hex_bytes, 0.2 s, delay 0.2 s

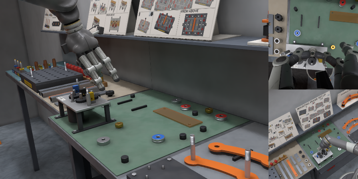R -161 229 1023, 23 96 17, 57 1 -82, 12, tips 0 -20 159, 30 95 176, 0 15 160, -30 96 176. Base. Camera 388, -2 27 96, 100 9 0

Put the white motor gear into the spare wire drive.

68E7948177BC7FF937FFF800800800800800800800800800800800800800800800
